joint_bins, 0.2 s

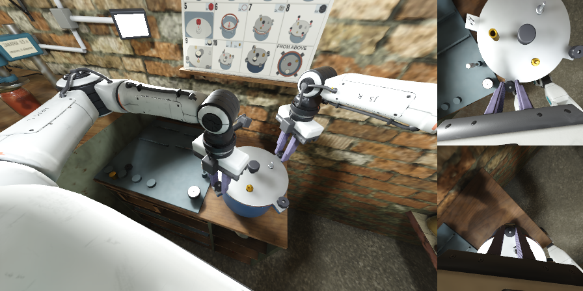R joints 100 6 -107 62 -74 81 99, 551 -29 166, 0 0 -100, -71 -70 0, 28. L joints 87 40 -87 126 89 -92 -106, 343 123 166, 0 -1 -100, -20 -98 1, 28. Torso joints 318. Base. Head 25 46. Camera 143 34 568, 63 29 -72, 42 -91 0

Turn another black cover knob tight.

128 128 128 128 128 128 128 31 127 127 128 127 127 128 136 31 128 128 128 128 128 128
